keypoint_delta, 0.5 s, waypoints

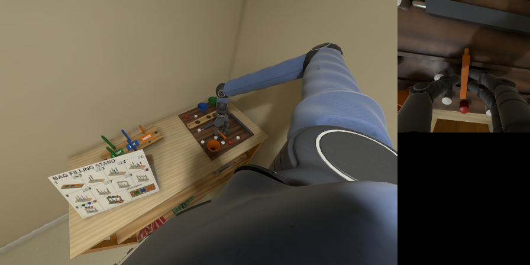R 169 831 613, 9 99 -11, 80 0 60, 19, tips 0 -21 176, 15 20 178, -15 20 178. Base. Head -31 53. Camera 866, 0 80 60, 100 0 0

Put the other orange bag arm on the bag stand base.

R500500500514499511485499489t500506500i500494500m500494500 B500500500
